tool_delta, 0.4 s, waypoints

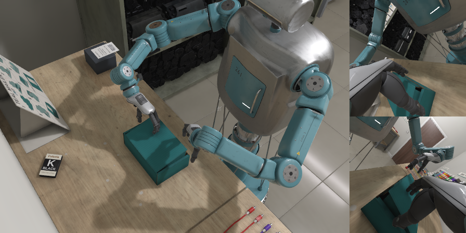R -50 1064 824, 7 97 -22, 72 -21 -66, 77, tips 15 1 125, 22 93 125, 4 93 125. L 109 1028 704, -17 99 0, 16 3 -99, 96, tips 15 8 124, 21 -102 125, 4 -102 125. Base. Camera 1169, 4 77 63, 100 -5 0

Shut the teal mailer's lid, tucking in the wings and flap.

R503497504515499496499t499501500i500497500m500500500 L512525480500500500501t500500500i500500500m499500500 B500500500
